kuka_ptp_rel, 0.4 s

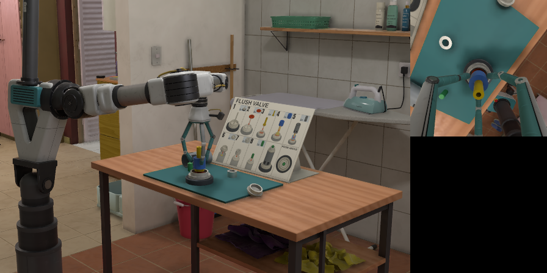R joints 2 101 2 109 -80 85 33, 411 -435 95, 0 0 -100, -97 23 0, 47, tips 0 -30 199, 26 15 199, -26 15 199. Torso joints 277. Base. Camera -1396 -1639 671, 82 53 -22, 55 -84 0

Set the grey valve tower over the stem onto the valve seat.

PTP_REL {A1 1.15, A2 0.48, A3 0.22, A4 -0.04, A5 0.90, A6 1.13, A7 -0.05}
GRIP(62.8)
SET_thumb({thumb_x 0.0, thumb_y -9.4, thumb_z -0.2})
SET_index({index_x 7.7, index_y 4.4, index_z -0.1})
SET_middle({middle_x -6.7, middle_y 4.9, middle_z -0.1})
